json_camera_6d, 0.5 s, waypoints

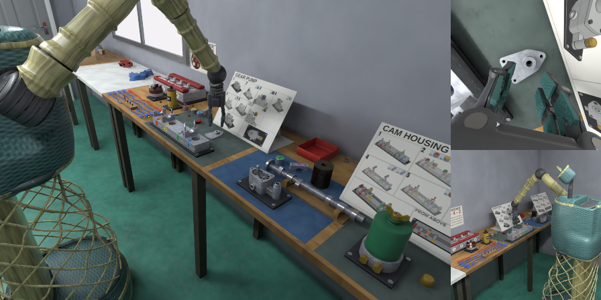R -43 -140 1372, -2 87 49, 100 6 -6, 44. Base. Camera 641, 2 -87 -49
{"arm": {"position": [-0.043, -0.140, 1.372], "rotation": [0.083, -0.487, 0.870, 0.996, 0.059, -0.062], "gripper": 0.044}, "base": [0.000, 0.000, 0.000]}

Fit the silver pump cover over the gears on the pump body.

{"arm": {"position": [-0.045, -0.113, 1.391], "rotation": [0.117, -0.494, 0.862, 0.993, 0.076, -0.091], "gripper": 0.044}, "base": [0.000, 0.000, 0.000]}
